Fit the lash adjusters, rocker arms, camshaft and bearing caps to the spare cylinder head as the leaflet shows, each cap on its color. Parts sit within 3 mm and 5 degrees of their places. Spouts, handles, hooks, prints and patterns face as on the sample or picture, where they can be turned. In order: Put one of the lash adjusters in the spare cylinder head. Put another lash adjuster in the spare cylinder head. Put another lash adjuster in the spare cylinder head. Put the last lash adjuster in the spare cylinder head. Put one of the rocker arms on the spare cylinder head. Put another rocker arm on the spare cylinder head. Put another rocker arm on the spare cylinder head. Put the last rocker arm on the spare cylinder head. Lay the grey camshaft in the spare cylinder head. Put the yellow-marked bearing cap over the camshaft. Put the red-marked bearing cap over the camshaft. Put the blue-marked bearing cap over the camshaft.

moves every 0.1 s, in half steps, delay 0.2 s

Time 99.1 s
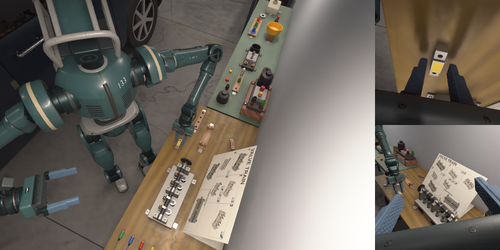C557 R433663296591518537541462417110e326683313 L511765388484590461593501464032e545669463

hold
hold
L500498500500500500468
hold
hold
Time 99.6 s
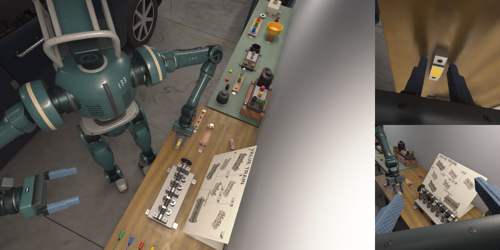C557 R433663296591518537541462417110e326683313 L511767388484590461593501464027e545670462

hold
hold
hold
L501480499
L503454494501496499500
L512424483504488499500
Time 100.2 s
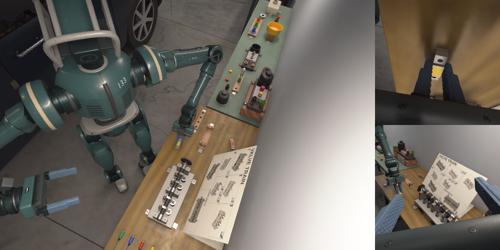C557 R433663296591518537541462417110e326683313 L511766388484590461593501464016e545670462

L519404471506478500500
L527394453507466502500
L533394436510456502500
L533400422511450500500
L531406410508450500500e545504411
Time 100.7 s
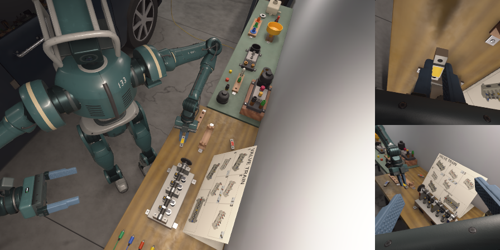C557 R433663296591518537541462417110e326683313 L516744380491592463599503483016e543664467

L524414400507448499500e547502384
L517420396506448497500e540496365
L503432390503446497500e528490347
L493440385502444496500
L478456383499442496500
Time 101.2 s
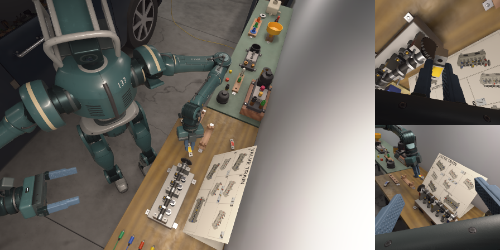C557 R433663296591518537541462417110e326683313 L522721356508595470596501529016e553666442

L462470384496440493500
L449494391493438493500
L440514402492438491500
L443538425490442493500
L450554445489452491500e443526408
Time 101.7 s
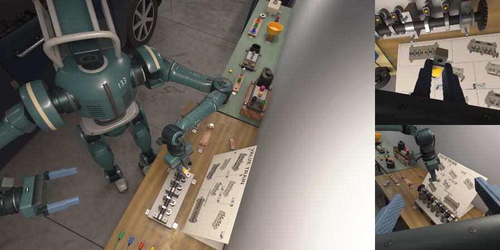C557 R433663296591518537541462417110e326683313 L513714326527594478567498574016e550663399

L465562467492468494500
L478560482494482497500
L490548493497492500500
L497532497
L497516500500500500500
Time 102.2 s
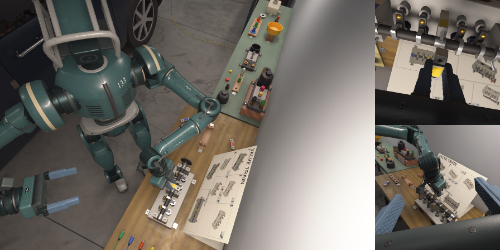C557 R433663296591518537541462417110e326683313 L504727316539590482541500591016e537670378

hold
L500500500
hold
hold
hold
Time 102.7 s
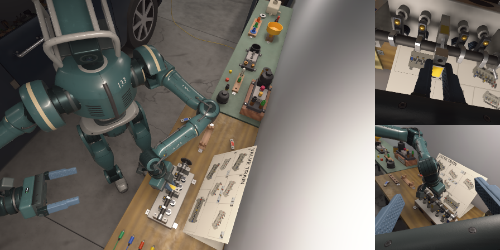C557 R433663296591518537541462417110e326683313 L504730316539590482540500592016e536673377

L500500500
L503502500500498500500
L504504502
L503508500
L500510500
L500510500
L500510500
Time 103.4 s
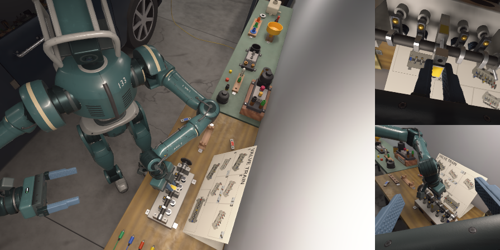C557 R433663296591518537541462417110e326683313 L504732316539590483539500592016e536673377

L500512500
L500512500
L500512500
L500512500
L500512500
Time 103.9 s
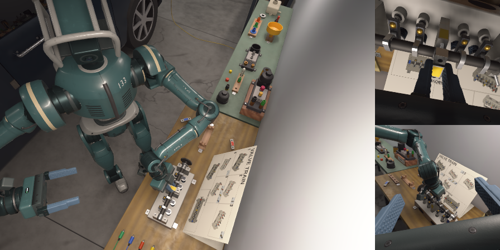C557 R433663296591518537541462417110e326683313 L504735316539590483539500592016e536675377

L500510500
L500510500
L500512500
L500512500
L500508500
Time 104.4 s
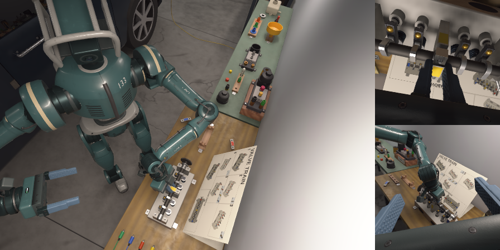C557 R433663296591518537541462417110e326683313 L504738316539590483539500592016e535677377

L500504500
hold
hold
L500500500501500501511
hold
hold
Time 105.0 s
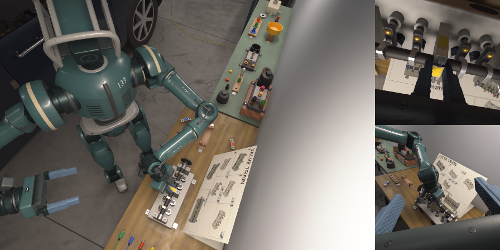C557 R433663296591518537541462417110e326683313 L504739316539590483539501592016e535677377

L500500500
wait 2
L501480504e506480500
L507460513500498500540e513472507
L530454543500492500540e533476538
L553464576500486500540e551480568
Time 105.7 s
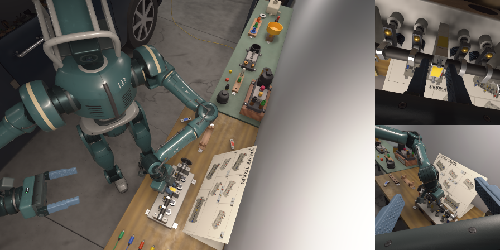C557 R433663296591518537542462417110e326683313 L504738316538591483540500592027e536676377

L574474601500484500539e563480598
L584484608500484500500
L592490608500484500500
L596498607501486501500
L599502602501486501500e526482638
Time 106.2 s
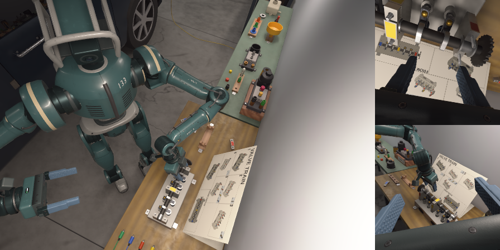C557 R433663296591518537542462417110e326683313 L521729338540591487528501596072e551670403

L602506599501486499500
L604512595501488499500
L607518592500488500500
L609524589500488500500
L611530585501486499500
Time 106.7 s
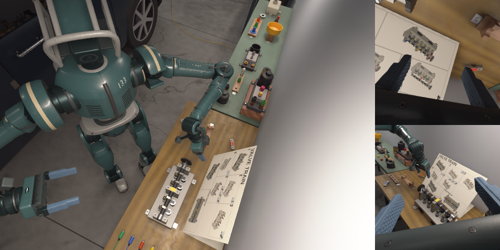C557 R433663296591518537541462417110e326683313 L544730361541591492518501598079e554667432

L610540578501486499500
L608550574501486499500
L602564563500486497500
L591574552499486499500
L568578537499488499500
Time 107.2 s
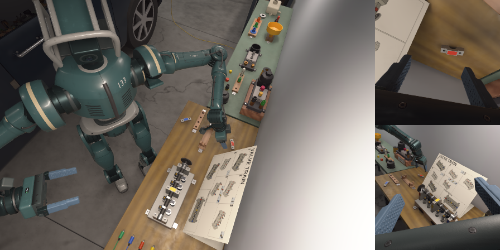C557 R433663296591518537541462417110e326683313 L573739382541591497506500600079e549666455

L543576522
L522564509500496500500e509514475
L510546502e509508475
L503522497
hold
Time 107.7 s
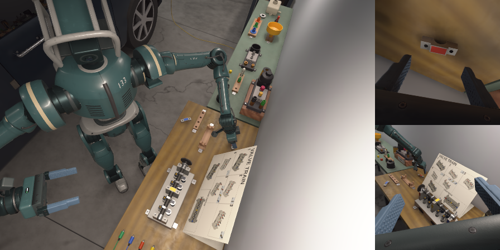C557 R433663296591518537542462417110e326683313 L589759391542591501497500600079e550670452

L497500500
hold
L500502500
L500512497
L499522496501502499500
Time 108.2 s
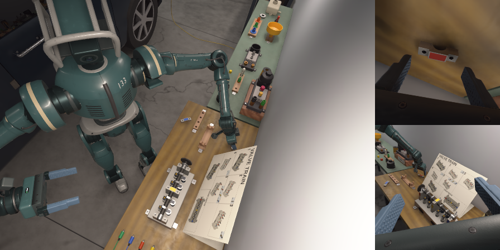C557 R433663296591518537541462417110e326683313 L589761391542591501497501600079e550670452

L497528497
L500528500
L500522500
L500514500
L500508500
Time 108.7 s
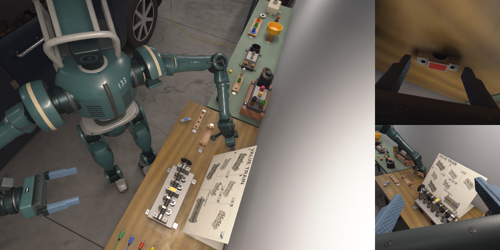C557 R433663296591518537541462417110e326683313 L589766391543590501498500600079e550672449

hold
hold
L500500500500500500460
L500500500500500500460
L500500500500500500460
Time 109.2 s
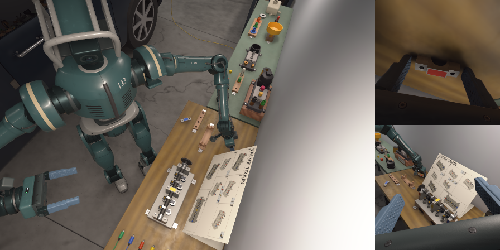C557 R433663296591518537541462417110e326683313 L589768391543590501498500600079e551673448

L500500500500500500460
L500500500500500500490
L500500500500500500490
L500500500500500500490
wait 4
L493482498501506501500
L483464497503514506500
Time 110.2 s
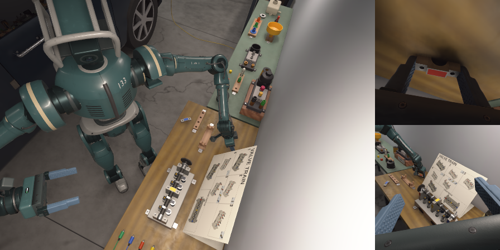C557 R433663296591518537541462417110e326683313 L589768391543590501498500600063e551673448

L463450491507532510500
L444446484508548514500
L426440474509560516500
L415436468508564517500
L406436459507566516500
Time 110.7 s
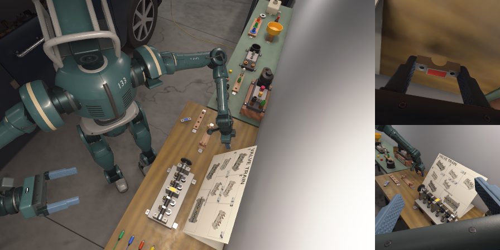C557 R433663296591518537542462417110e326683313 L578756387533594494530496595063e548668456

L404436454504564513500
L404440448501562510500
L402442444498562510500
L403444438497562508500
L406446433496562507500e518494461
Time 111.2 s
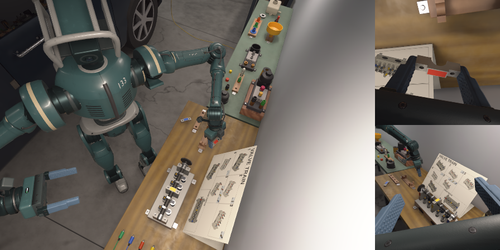C557 R433663296591518537542462417110e326683313 L555741377518597483574498568063e547665458

L409452427493562504500e520494448
L413458426490564504500e520492443
L416466426487566504500
L424474426484566501500
L438486432483564500500
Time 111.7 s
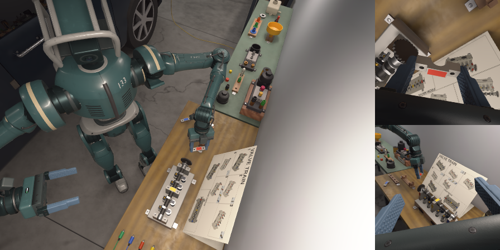C557 R433663296591518537541462417110e326683313 L531728359500596472598504517063e551664447

L452498444482556498500
L467512457483546497500
L475522468487534498500
L486526480493520498500
L493524490496510498500
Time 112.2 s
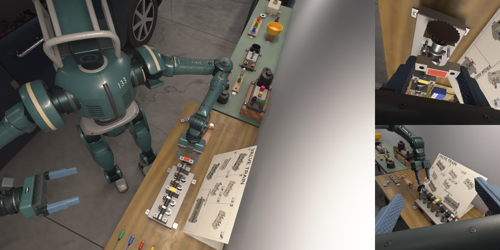C557 R433663296591518537541462417110e326683313 L518728344485591462594502467063e554666435

L499514499
hold
hold
L500500500
L500502500
L501506501
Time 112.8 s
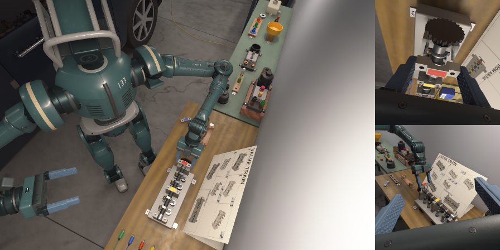C557 R433663296591518537541462417110e326683313 L516732343483591461592500460063e554668432

L501510501499500501500
L501510501
L501510501
L500510500
L500512500
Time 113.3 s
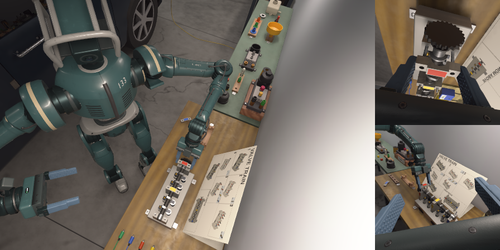C557 R433663296591518537542462417110e326683313 L516734343482590460592501460063e554669433

L500512500
L500512500
L500512500
L500512500
L500512500
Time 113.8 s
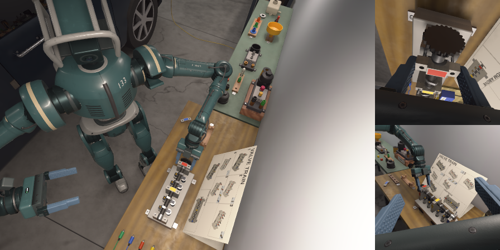C557 R433663296591518537541462417110e326683313 L516737343482590461592501460063e554670432

L500512500
L500512500
L500510500
L500510500
hold
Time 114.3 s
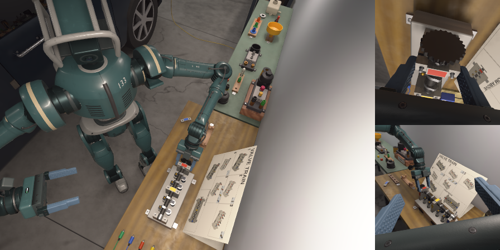C557 R433663296591518537541462417110e326683313 L516740343482590461592501460063e554671432

hold
L500502500500500500511
hold
hold
hold
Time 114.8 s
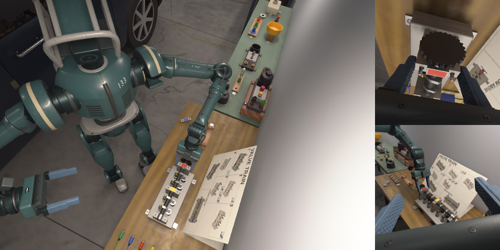C557 R433663296591518537541462417110e326683313 L516741343483590460592500460074e554672432

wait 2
L500480503501500501500e501484501
L504464510503496500505
L517466544508486500500
L529486583516474502500
L534502611517470503500
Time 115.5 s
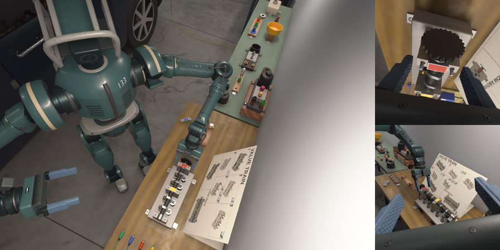C557 R433663296591518537541462417110e326683313 L517737344483590461592501461075e554669433

L532516624516470502500
L526526632514472500500
L518530632514472500500
L511534630514474500500
L504538629513474499500
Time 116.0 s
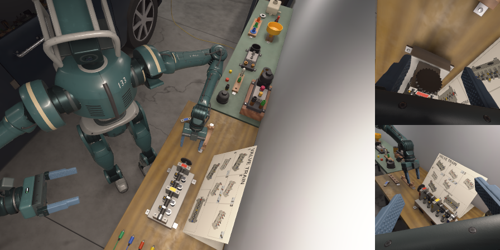C557 R433663296591518538542462417110e326683313 L525739375491595470599506488079e545664464

L498542629513474499500e430472589
L493542626513474499500e427470577
L487544620511474497500e432468562
L483546613511472497500e441468548
L481544593509474497500e455480531
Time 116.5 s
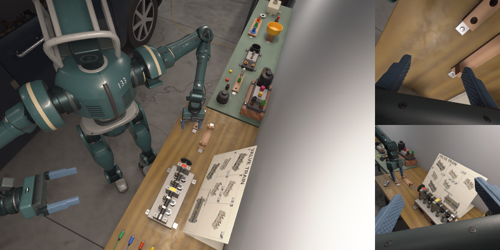C557 R433663296591518538542462418110e326684313 L525749408497598479599505513079e527656485

L481542573509476497500
L486536549507484499500
L491530528504490499500
L497516511e510504490
L500506503
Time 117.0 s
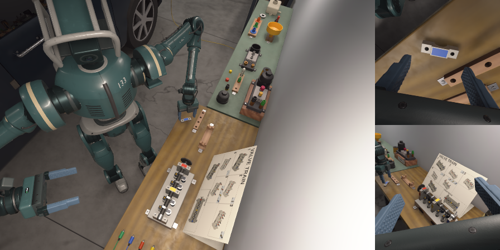C557 R433663296591518537541462417110e326683313 L521759427503599486595502531079e520654490

hold
L500500500
L500502500
L500512497e517502489
L502524496e533506477
L500530497e538512470
